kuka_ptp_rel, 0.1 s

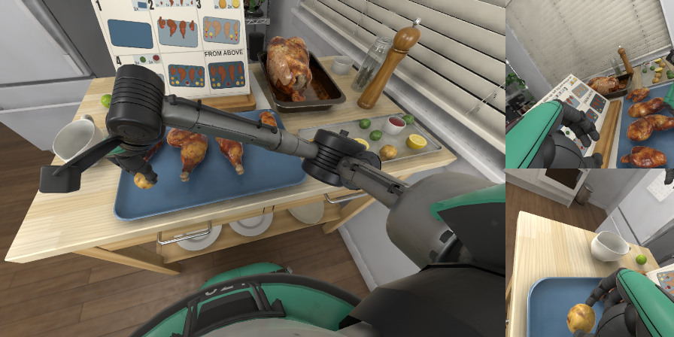R joints 62 8 -64 112 41 -89 33, 371 151 92, 0 -1 -100, 62 78 0, 21, tips 16 22 124, 16 70 125, 6 45 62, -10 43 56, -22 42 51. L joints 119 65 -103 63 -26 83 120, 530 342 279, 0 -44 -90, -43 81 -39, 14, tips 15 -32 124, 24 -62 125, 6 -61 125, -10 -40 66, -22 -39 60. Torso joints 270. Base. Head -14 49. Camera 116 -19 413, 55 -16 -82, -25 -97 2

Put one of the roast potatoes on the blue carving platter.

R: PTP_REL {A1 -0.48, A2 -2.48, A3 -1.95, A4 -2.41, A5 -2.70, A6 0.66, A7 2.11}
R: GRIP(6.0)
